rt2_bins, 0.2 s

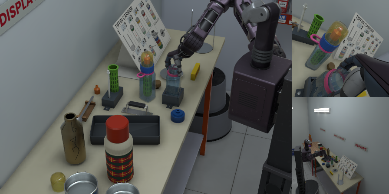R 442 -106 1009, 0 0 -100, 93 -37 0, 52, tips 12 4 105, 20 69 106, 5 69 105, -8 35 48, -18 35 43. Base. Camera -338 1240 2030, 45 -66 -60, -83 -56 -1

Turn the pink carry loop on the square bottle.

0 128 128 128 128 128 124 139 128 128 128 128 128 128 128 128 128 128 128 128 128 128 128 128 128 128
